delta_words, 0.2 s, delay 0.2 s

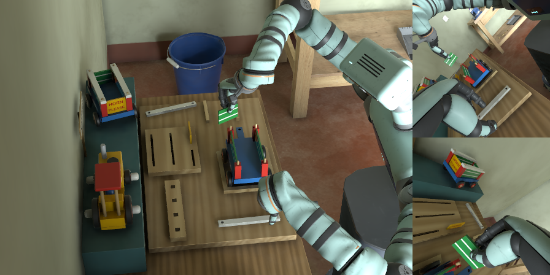R 54 1146 1410, -1 100 0, -58 -1 82, 0, tips 13 33 104, 18 46 105, 4 46 105. L 142 1182 1067, 0 100 0, 14 0 -99, 15, tips 13 -20 104, 13 -59 105, 5 -37 62. Base. Camera 1339, 0 66 75, 100 0 0

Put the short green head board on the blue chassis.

R right 35 up 4 away 8 cw 23t502513495i499492497m500495498 L right 0 tipaway 0 close 1t500500500i499500500m500500500 B500500500
